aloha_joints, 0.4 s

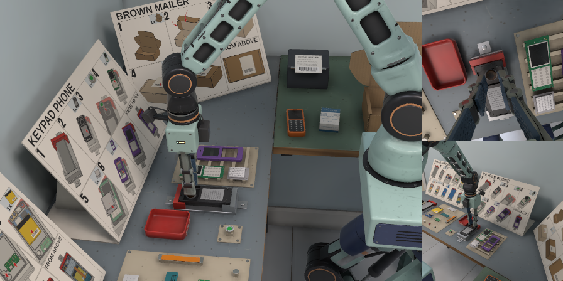R joints 11 27 17 113 -13 41 13, 472 24 62, 0 -1 -100, 2 -100 1, 22. Torso joints 303. Camera 242 895 870, 16 -78 -61, -99 -16 -5
[0.186, 0.474, 0.298, 1.978, -0.222, 0.721, 0.225, 0.16, 0.303]

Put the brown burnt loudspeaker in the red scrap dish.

[0.183, 0.480, 0.298, 1.980, -0.221, 0.713, 0.226, 0.16, 0.303]
